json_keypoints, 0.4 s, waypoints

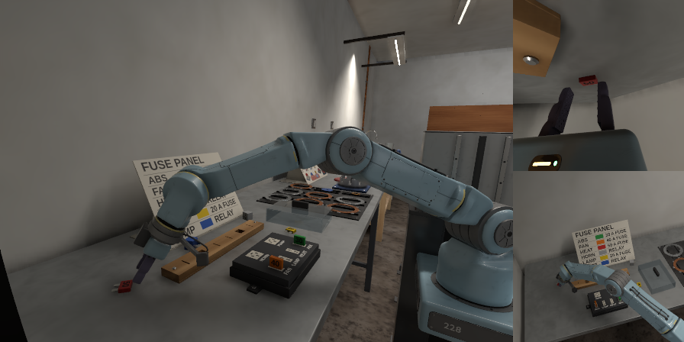R 560 -604 36, 38 -34 -86, 68 74 0, 39. Base. Camera 842 -182 323, -85 -49 -16, -50 86 2
{"arm": {"points": [514.7, -562.9, 139.4, 540.3, -625.8, 36.2, 580.0, -582.5, 36.4]}, "base": [0.0, 0.0, 0.000]}

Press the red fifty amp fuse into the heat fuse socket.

{"arm": {"points": [514.9, -564.8, 136.3, 541.4, -628.0, 33.6, 581.1, -584.7, 33.9]}, "base": [-0.1, 0.0, 0.000]}
